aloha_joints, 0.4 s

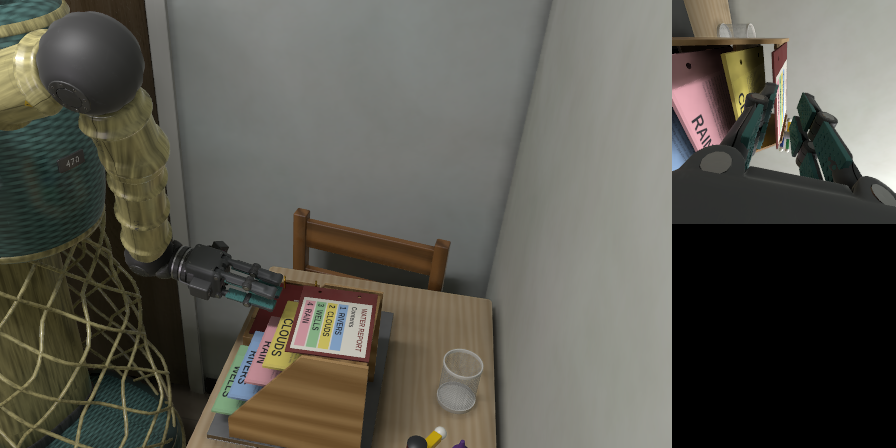R joints 117 1 28 136 2 98 81, 635 13 261, 96 23 -13, 19 -24 95, 26. Torso joints 728. Camera 1123 -711 974, -37 75 -55, 88 47 5
[2.035, 0.020, 0.484, 2.366, 0.040, 1.719, 1.416, 0.24, 0.728]

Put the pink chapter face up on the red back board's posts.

[1.828, -0.022, 0.363, 2.380, -0.144, 2.001, 1.261, 0.24, 0.728]
